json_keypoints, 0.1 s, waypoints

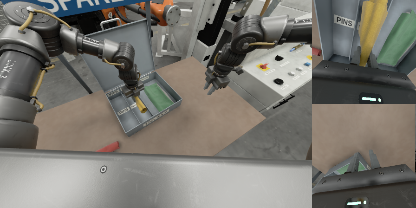R 501 -267 1042, 0 1 -100, -96 -29 -1, 30. L 489 139 956, 0 0 -100, 62 -79 0, 19. Base. Head 2 58. Camera 119 3 1494, 53 2 -85, 4 -100 0
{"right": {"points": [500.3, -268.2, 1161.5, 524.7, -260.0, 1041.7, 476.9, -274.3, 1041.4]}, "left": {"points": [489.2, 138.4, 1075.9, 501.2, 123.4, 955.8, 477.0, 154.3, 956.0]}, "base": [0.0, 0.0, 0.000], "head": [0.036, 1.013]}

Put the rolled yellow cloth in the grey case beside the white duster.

{"right": {"points": [500.1, -268.3, 1161.4, 524.5, -260.1, 1041.6, 476.8, -274.4, 1041.3]}, "left": {"points": [498.5, 145.1, 1050.9, 508.2, 133.4, 930.9, 489.8, 157.4, 930.9]}, "base": [0.4, 0.0, 0.000], "head": [0.038, 1.013]}
